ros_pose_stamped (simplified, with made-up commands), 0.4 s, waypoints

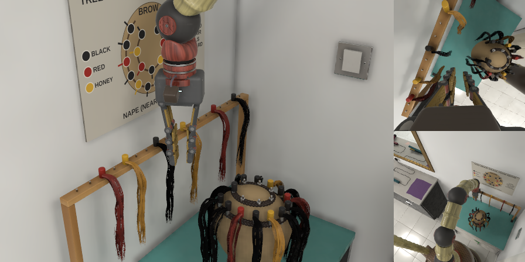R 627 195 1077, 0 -1 -100, -78 -63 1, 20. Base. Camera 15 746 1543, 64 -62 -45, -70 -72 0
pose: {position: {x: 0.6271, y: 0.1950, z: 1.0773}, orientation: {x: 0.902, y: -0.431, z: 0.000, w: 0.004}}
gripper: {position: 0.0200}
base: {forward: 0.0000, left: 0.0000, turn_left: 0.000}

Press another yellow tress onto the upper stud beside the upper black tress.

pose: {position: {x: 0.6861, y: 0.2574, z: 1.1016}, orientation: {x: 0.989, y: -0.147, z: 0.000, w: 0.002}}
base: {forward: 0.0003, left: -0.0003, turn_left: 0.000}
